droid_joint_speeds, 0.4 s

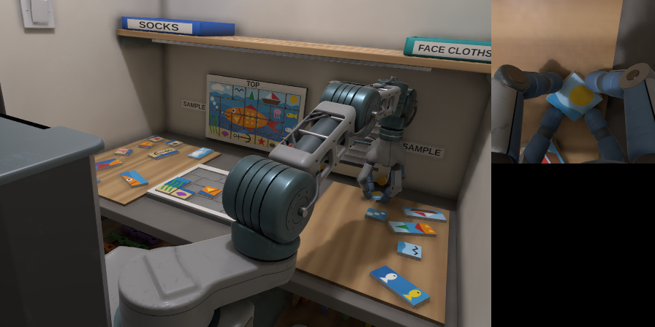R joints 33 -20 59 42 0 80 32, 719 -201 27, 0 0 -100, 71 -70 0, 43, tips 0 -29 158, 31 0 158, 0 33 157, -31 0 158. Torso joints 538. Base. Camera -268 -282 455, 83 42 -37, 47 -88 6

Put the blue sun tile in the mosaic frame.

[-0.01, 0.01, -0.01, -0.01, 0.00, 0.02, 0.00, 0.92, 0.000, 0.018, -0.008, -0.027, 0.000, -0.015, 0.000, -0.028, -0.013, 0.028, 0.000, -0.014, 0.000, 0.000, 0.000, 0.000]
